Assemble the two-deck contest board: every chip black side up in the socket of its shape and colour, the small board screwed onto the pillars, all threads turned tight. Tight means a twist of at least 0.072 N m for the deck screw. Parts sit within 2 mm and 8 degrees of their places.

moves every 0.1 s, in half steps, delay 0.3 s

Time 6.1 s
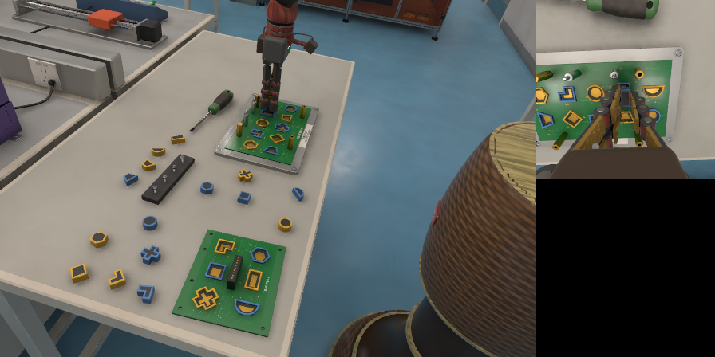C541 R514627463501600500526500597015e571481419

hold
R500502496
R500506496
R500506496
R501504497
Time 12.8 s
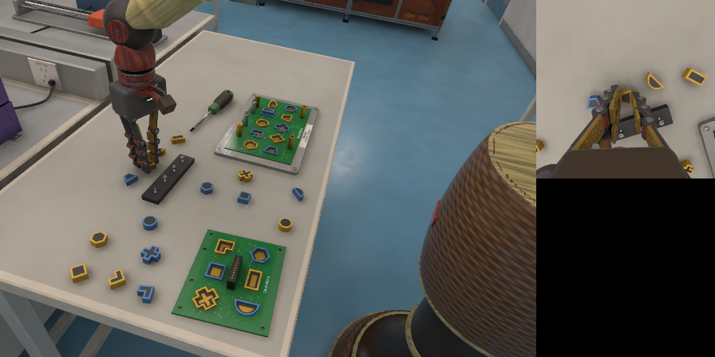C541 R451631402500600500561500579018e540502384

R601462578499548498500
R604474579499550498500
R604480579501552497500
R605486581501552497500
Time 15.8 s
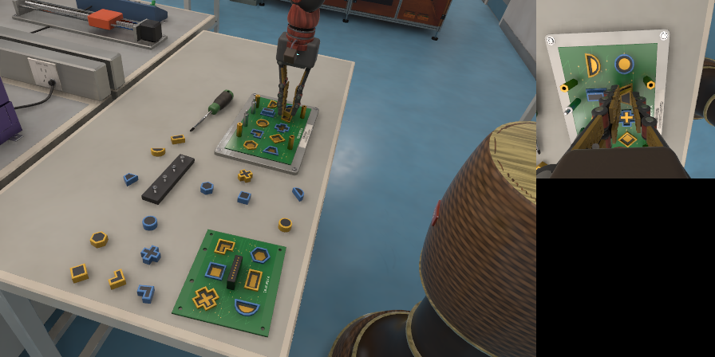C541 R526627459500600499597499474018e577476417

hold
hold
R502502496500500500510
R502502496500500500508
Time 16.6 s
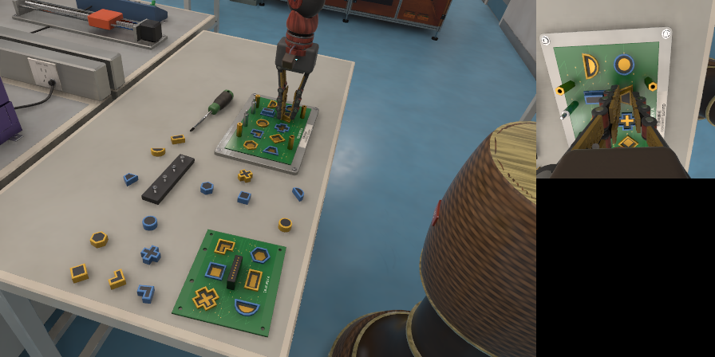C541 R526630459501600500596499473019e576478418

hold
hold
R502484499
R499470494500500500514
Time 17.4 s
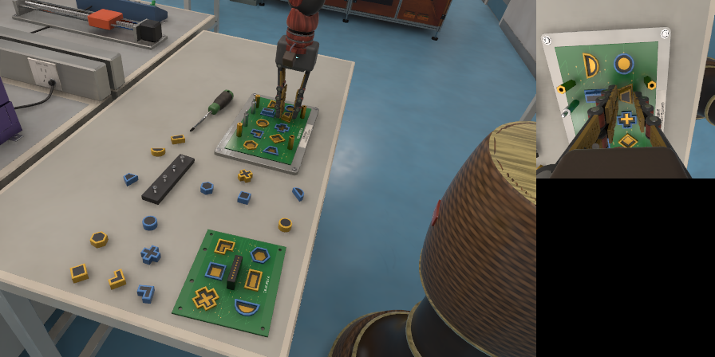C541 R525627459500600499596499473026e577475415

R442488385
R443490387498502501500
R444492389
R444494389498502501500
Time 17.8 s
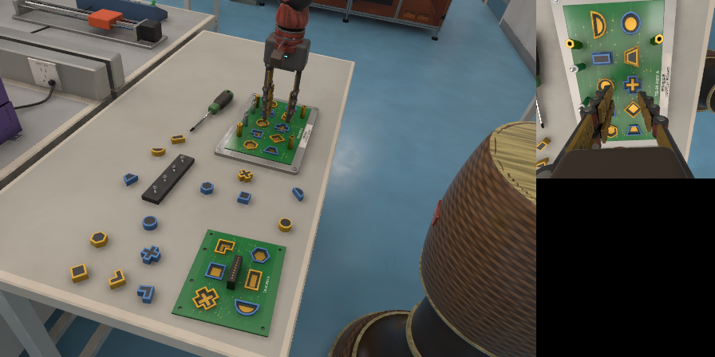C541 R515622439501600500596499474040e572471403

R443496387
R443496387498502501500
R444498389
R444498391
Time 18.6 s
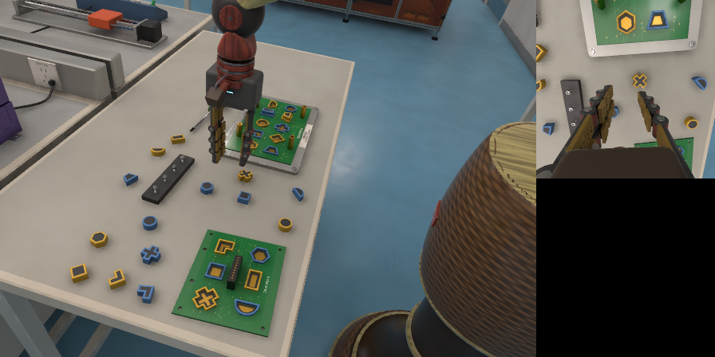C541 R491621392501600501596499471040e559474377

R443506390
R444508391
R446512395
R451514403498502501500
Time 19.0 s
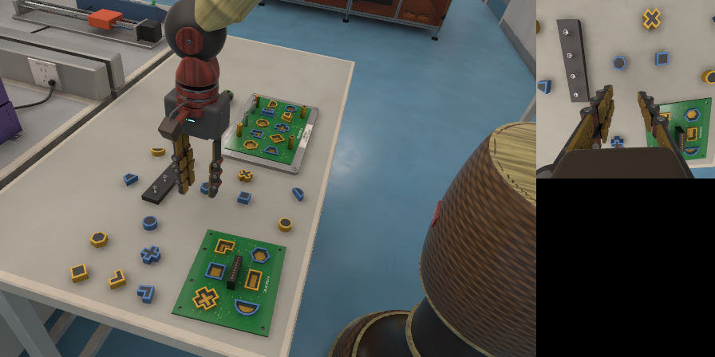C541 R478623368501600500595499470040e552480365

R465518430
R479518459
R495510484
hold
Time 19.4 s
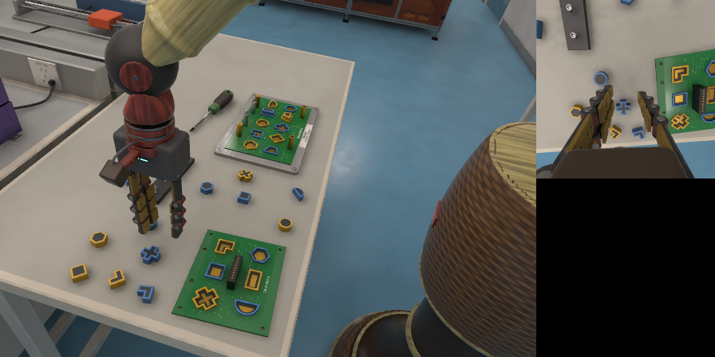C541 R467626347502600500595499469040e546489354

R503494501
hold
R501500502
R502510503501498502500
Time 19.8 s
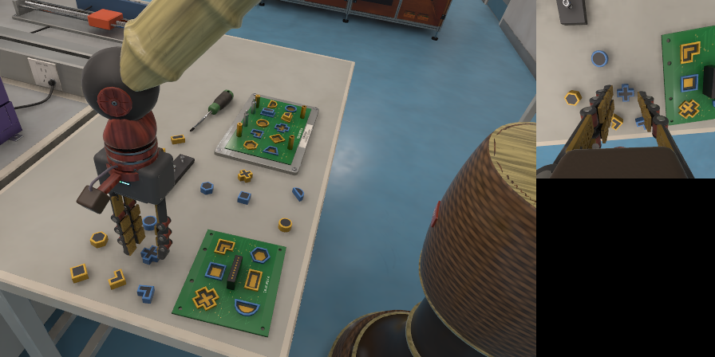C541 R465629343501600500595499469040e545491353

R505518504
R504518502
R503510501500500500479
R503502501
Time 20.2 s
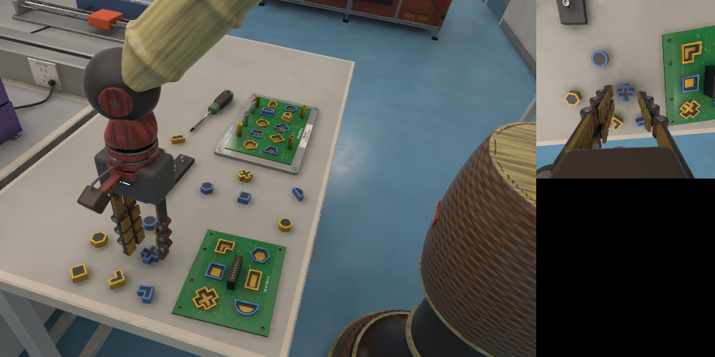C541 R465630343500600500595500470040e545492353

hold
hold
hold
hold
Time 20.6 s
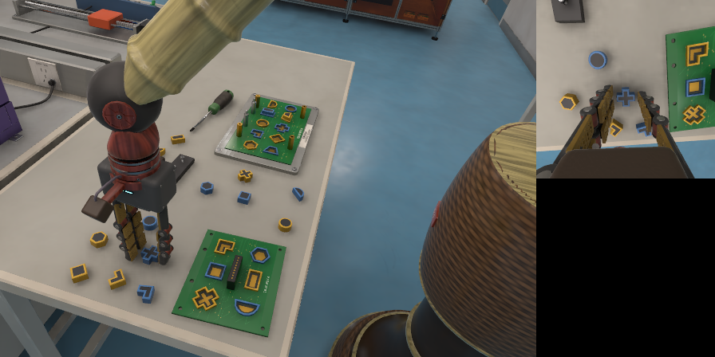C541 R465633343501600500595499470040e544493353

hold
hold
R504494502
R507480507
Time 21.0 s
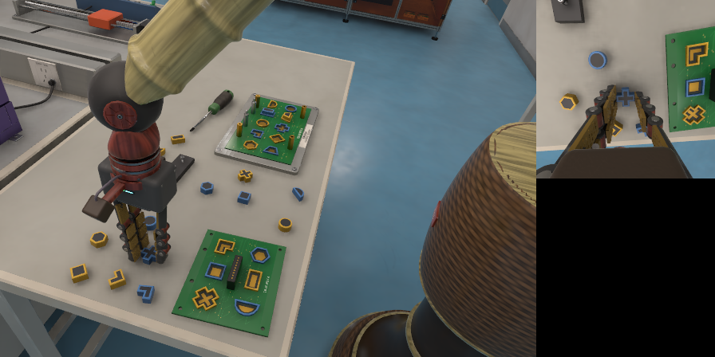C541 R465633343501600500595500470029e544493353

R512462519
R527446547
R542440575
R554446594500498500500
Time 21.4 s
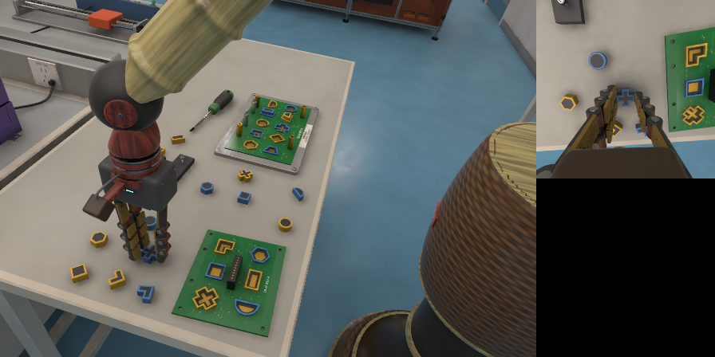C541 R466631344500600500595500470029e546490354

R560458604
R562470607
R561476608501498497500
R562482610
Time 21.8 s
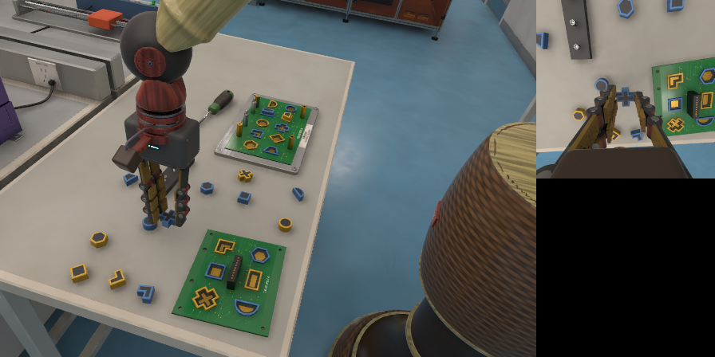C541 R475620360499600500596501471029e554477364

R563484612
R563488612502498499500
R565492611
R563496612
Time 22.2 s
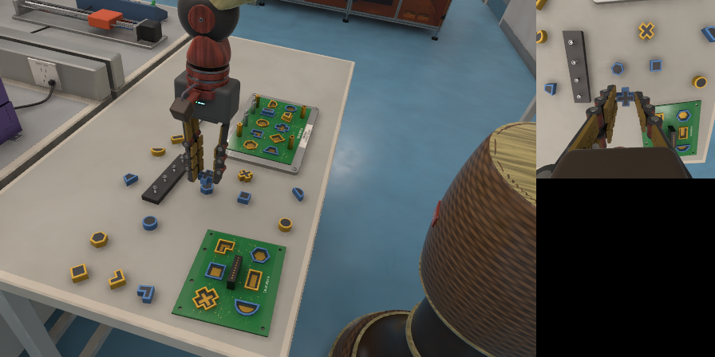C541 R487616383500600499596500471029e562470376

R563498612502498499500
R563502612
R563506612
R565512611502498499500
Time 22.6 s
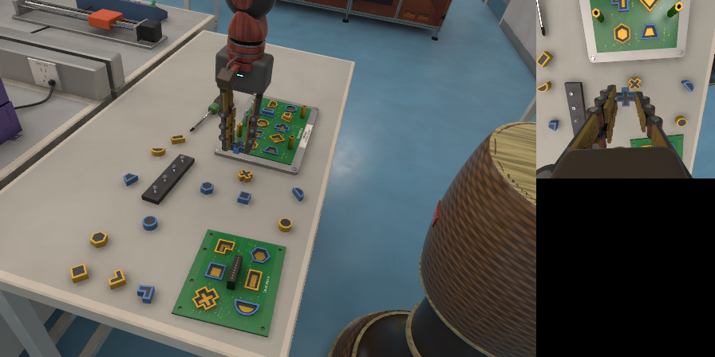C541 R500615406500600499596500472029e569467388

R563516609
R559526605
R551536593
R538540564
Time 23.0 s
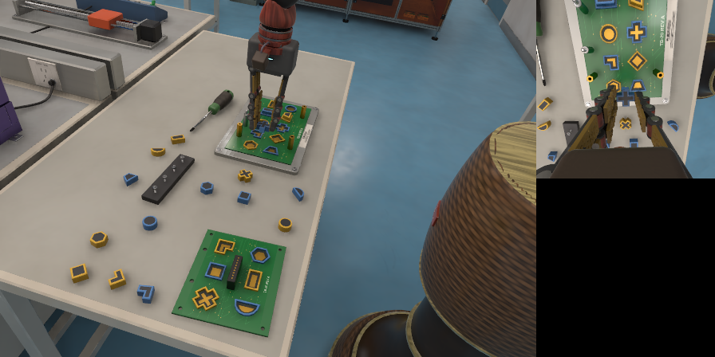C541 R513617429500600499596500474029e575468400

R521536537
R508520514
hold
hold
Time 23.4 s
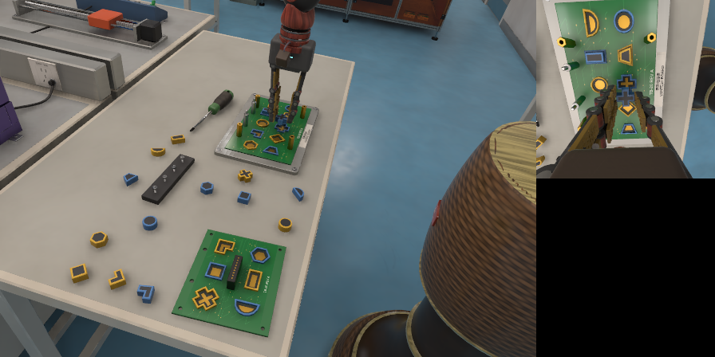C541 R522625446500600498596499474029e575473410

hold
hold
R502504499
R501512497500498500500
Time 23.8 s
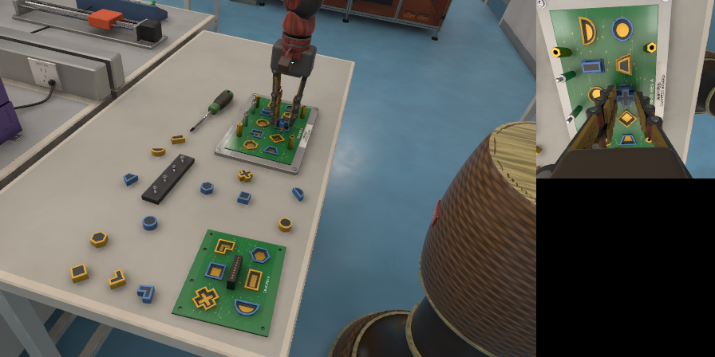C541 R523627447500600500596500474029e575474410

R502516496
R502514499
hold
R502504499
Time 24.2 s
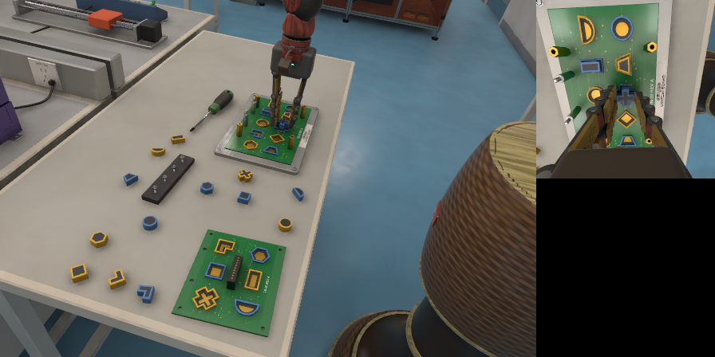C541 R523628447501600499597499474029e575475410

hold
hold
R502504499500500500510
R502504499500500500508
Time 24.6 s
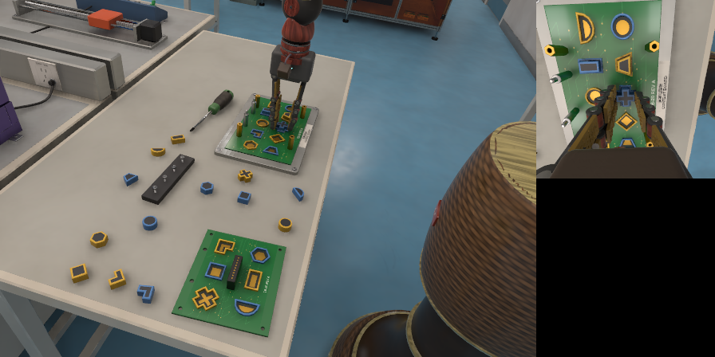C541 R523630447501600500597499475029e574476411

hold
hold
hold
hold
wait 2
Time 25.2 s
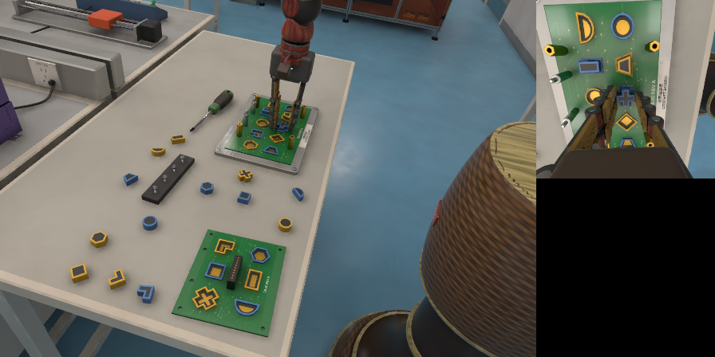C541 R523630447501600500597499475036e574476411

R504486500
R500470496500500500496
R478460472500500500497
R456464440500498500500
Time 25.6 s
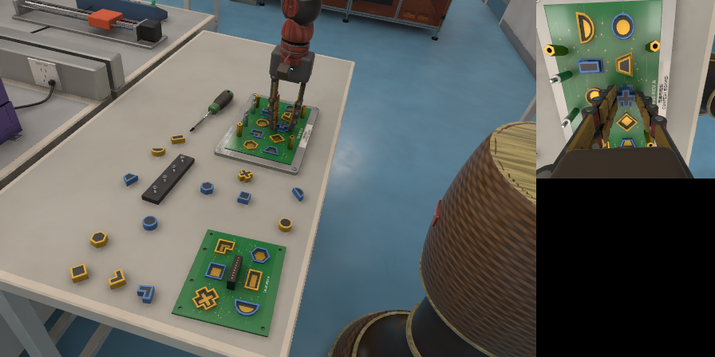C541 R523630447501600500597499475036e574476411

R434476414500496500500
R420482402500494500500
R414488396498494501500
R415490395498492501500
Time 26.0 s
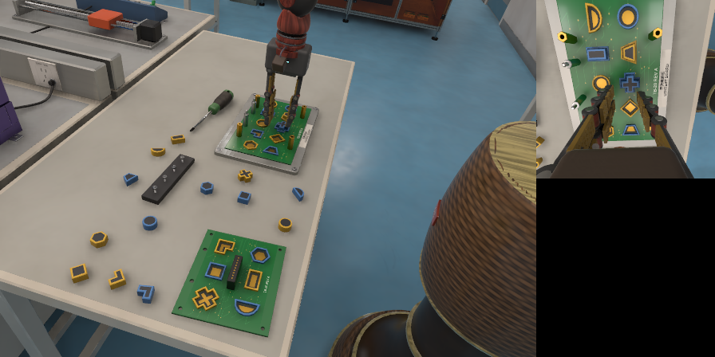C541 R516623439501600500597499476034e572472403

R418492396498492501500
R416492397498492501500
R416496397498492501500
R415498398499492503500
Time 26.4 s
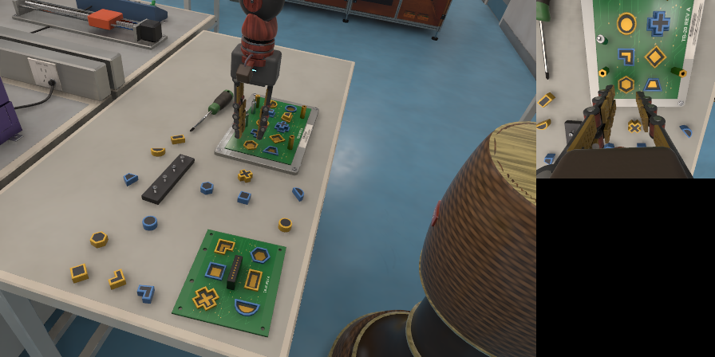C541 R498622417501600500598499481034e563474391

R416500397499492503500
R416498397497492502500
R417500398497492502500
R417502398498492501500
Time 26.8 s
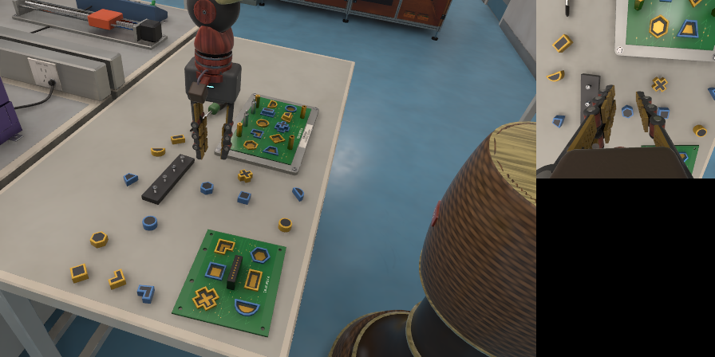C541 R480622395501600501599499486034e554480379

R417506398499492503500
R417508398499492503500
R421512403498494501500
R427516409498494501500
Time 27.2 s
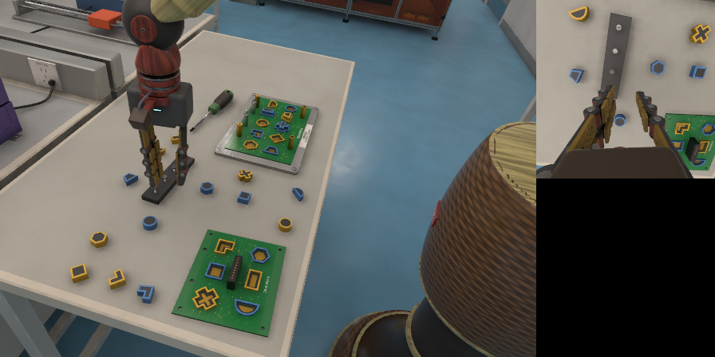C541 R462622373502600500600498492034e544491367

R446520432
R467518459
R488508484
R499498498498500504500
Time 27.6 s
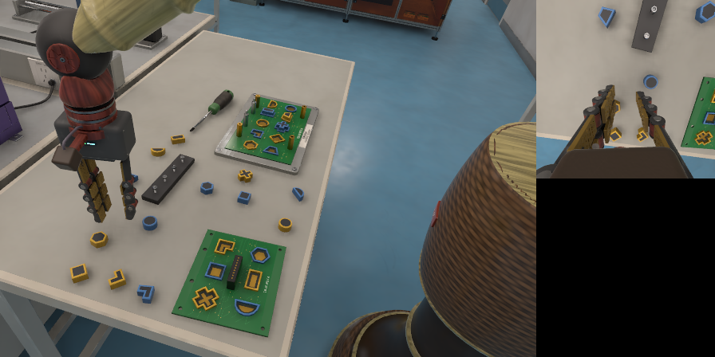C541 R445626353502600501600498497034e536507357

hold
hold
hold
hold
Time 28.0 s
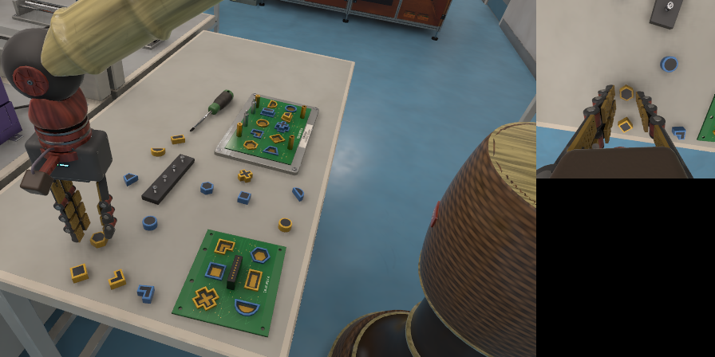C541 R442628349501600500600499497034e535509356

hold
R504496502
hold
hold
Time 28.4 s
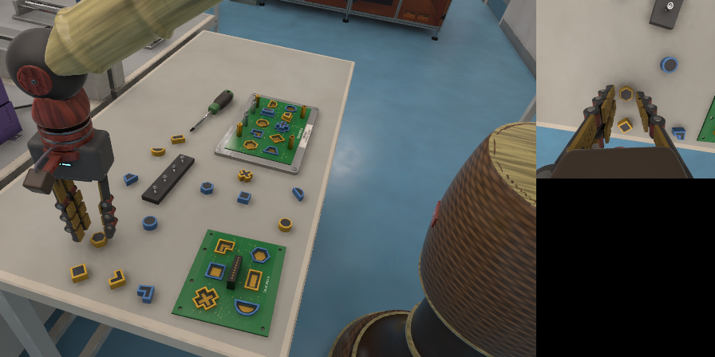C541 R442629349501600500600499497034e535509356

hold
R504506500
R504518500
R504520500
R504510500500500500479
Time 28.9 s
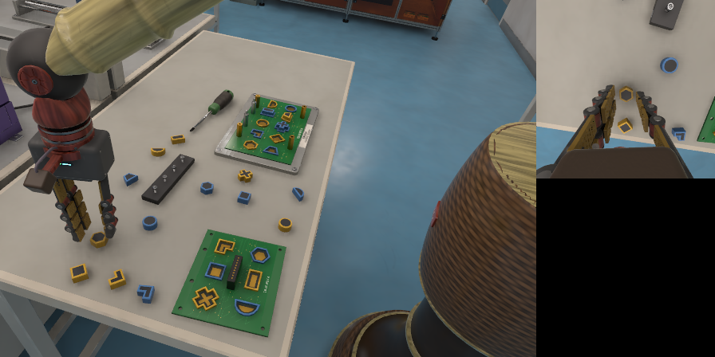C541 R442629350501600500600499497034e535509356

R504500500
hold
R504496502
hold
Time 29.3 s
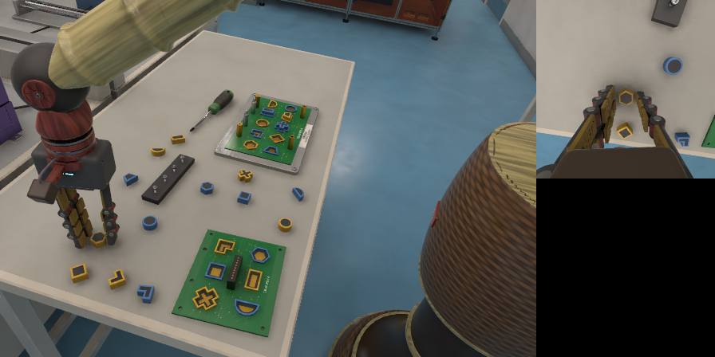C541 R442633349501600500600499497034e534512356

hold
R503496501
hold
R503492501
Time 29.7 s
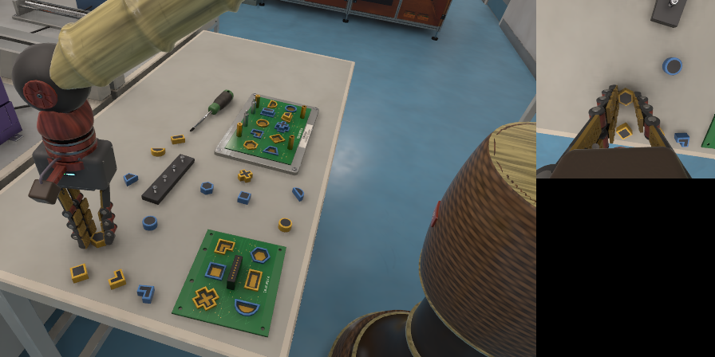C541 R442633349501600500600499497023e534512356

R503474501
R509454506
R531444535501494502500
R559452567500488500500
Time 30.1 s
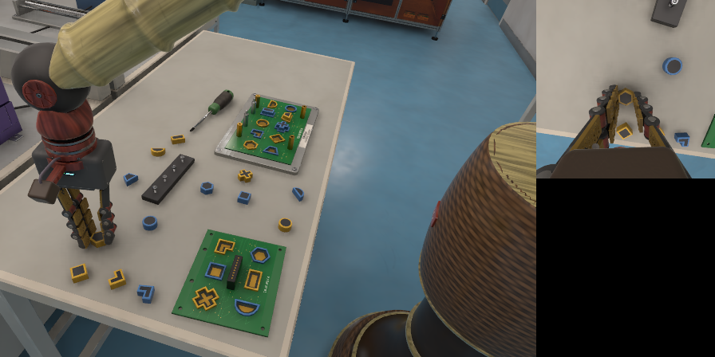C541 R442632349501600500600499497023e535511356

R575464590499478498500
R582478600501470497500
R584488603502464499500
R584494603502464499500
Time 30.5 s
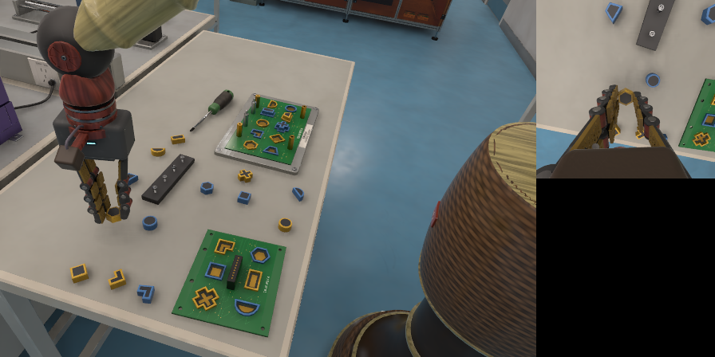C541 R452622361500600500600500506023e542495363

R584494603501464497500
R585496602501464497500
R586498604502462499500
R586500604502462499500
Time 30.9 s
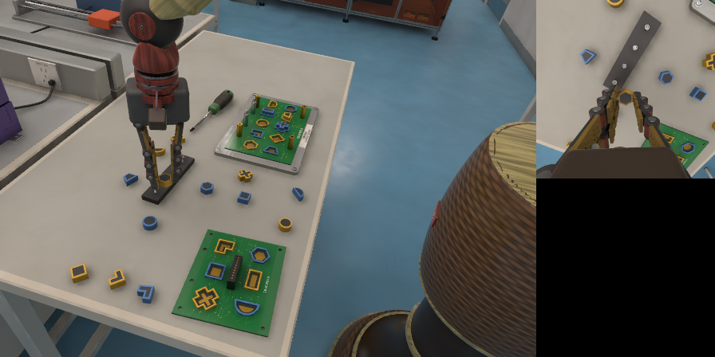C541 R469621383500600500595500531023e550484374

R586502604501464497500
R584506603501466497500
R581510600502468499500
R576514592502474499500
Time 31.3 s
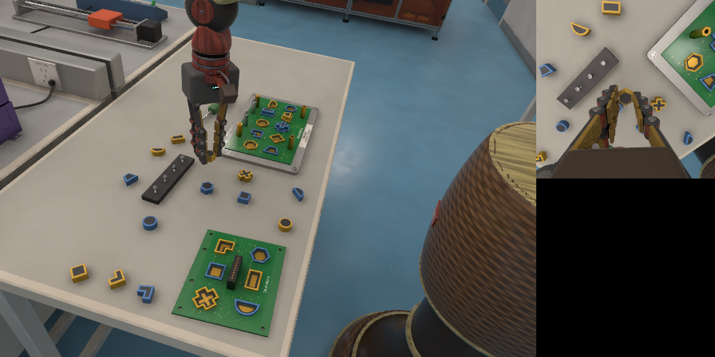C541 R487621405500600499583500556023e559477386

R557516568502484499500
R535518542
R516512518
hold
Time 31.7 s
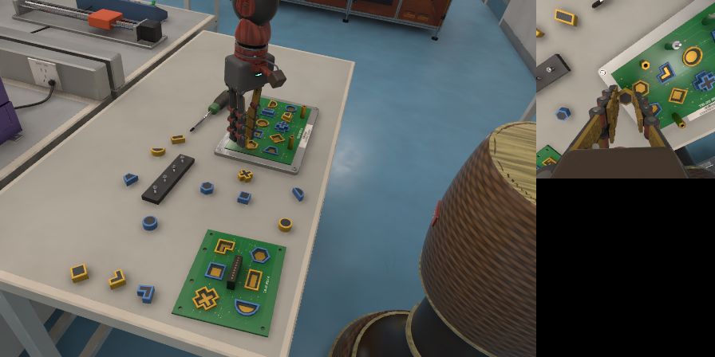C541 R502625423500600499571501570023e565475396

hold
hold
hold
hold
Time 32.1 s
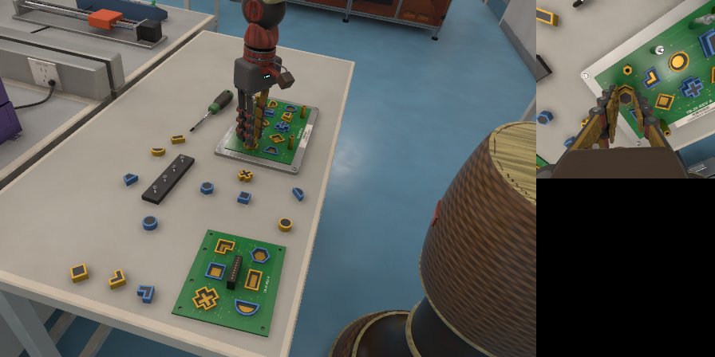C541 R504627425501600500571500571023e565476398

R501504502
R501510502
R503514501
R503514501
R503508501
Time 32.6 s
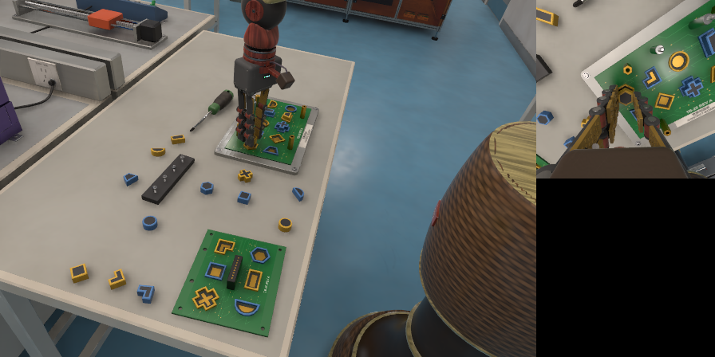C541 R504628425501600500571500571023e565477398

hold
hold
R503504501500500500510
R503504501500500500508
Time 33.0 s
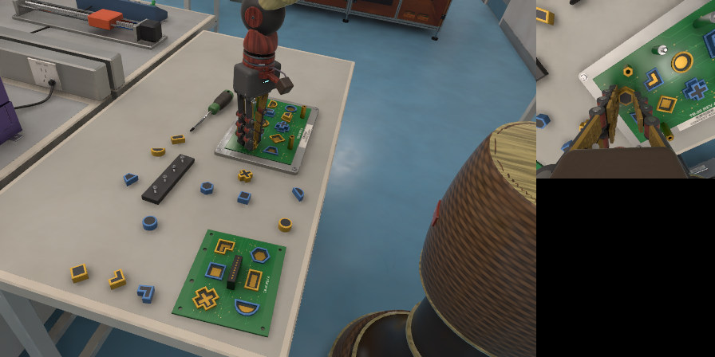C541 R504629425501600500571500571023e564478398

hold
hold
hold
hold
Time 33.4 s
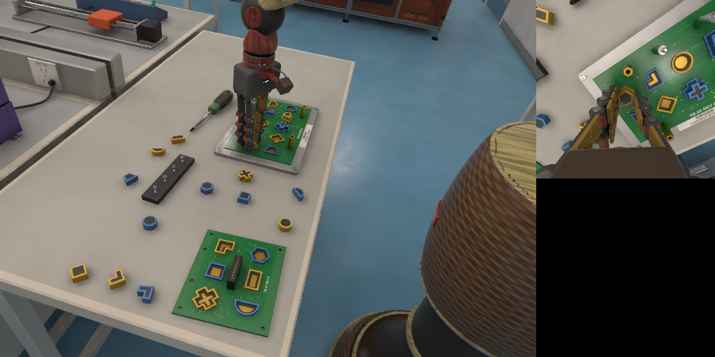C541 R504630425501600500571500571026e564479398

hold
hold
R503484501
R500468496
R482460471
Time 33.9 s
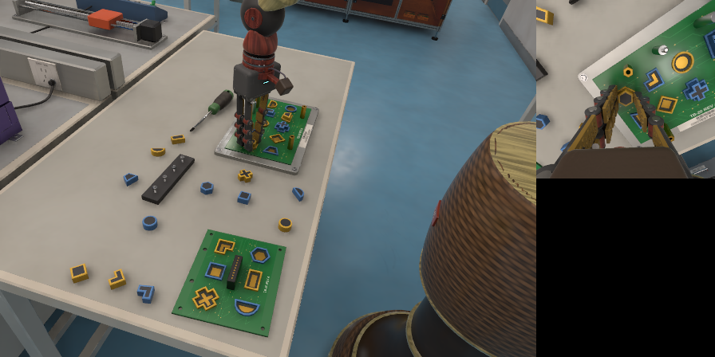C541 R504630425501600500571500571030e564479398

R462464439500502500500
R441474410500506500500
R430482395500510500500
R426488389498510501500
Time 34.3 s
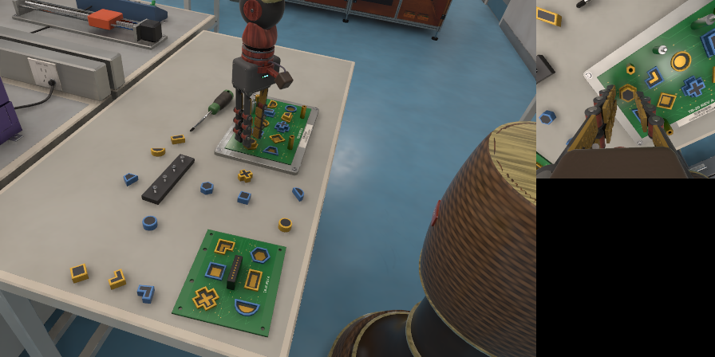C541 R501624421501600500571500570031e564475394

R425490389498510501500
R428492389498510501500
R428492389499512503500
R428496389499512503500
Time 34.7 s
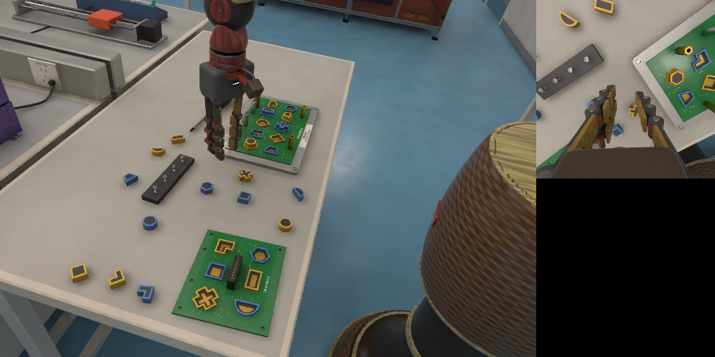C541 R486622399501600500575499566031e557478381

R425498389498510501500
R427502390498510501500
R427504390498510501500
R428504389497510502500
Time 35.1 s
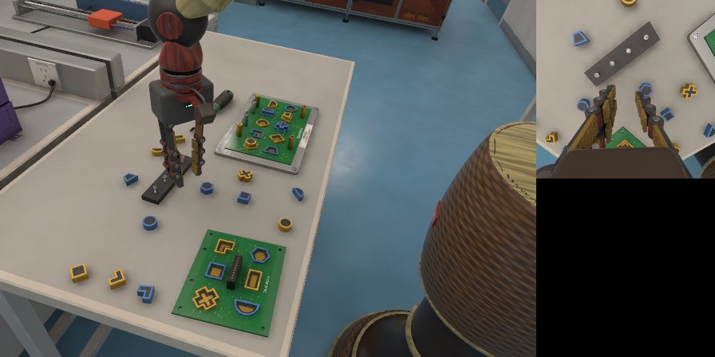C541 R470621376501600501581499559031e549485368

R428506389498510504500
R431512394499510503500
R437518403499508503500
R453522428
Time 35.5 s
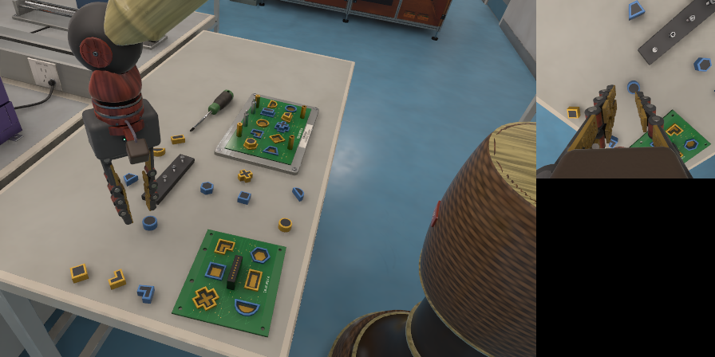C541 R454623352502600500585499553031e541497356

R471520457
R488510484
hold
hold
